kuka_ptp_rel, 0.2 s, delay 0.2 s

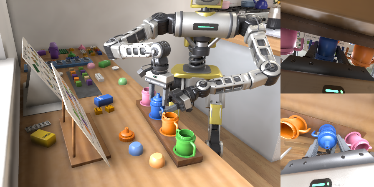R joints 65 45 -64 104 74 -101 91, 443 -203 99, 1 0 -100, -61 -79 0, 58. L joints 58 11 -95 89 -2 -18 -115, 440 -196 55, 40 -86 -32, 91 42 0, 57. Torso joints 388. Base. Camera 1357 -172 543, -90 -10 -42, -12 99 1

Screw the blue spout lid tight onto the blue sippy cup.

R: PTP_REL {A1 -0.01, A2 0.03, A3 0.00, A4 0.03, A5 0.00, A6 0.08, A7 -0.03}
R: GRIP(51.6)
L: PTP_REL {A1 -0.24, A2 -0.03, A3 0.18, A4 0.04, A5 -0.22, A6 -0.19, A7 0.03}
L: GRIP(46.8)
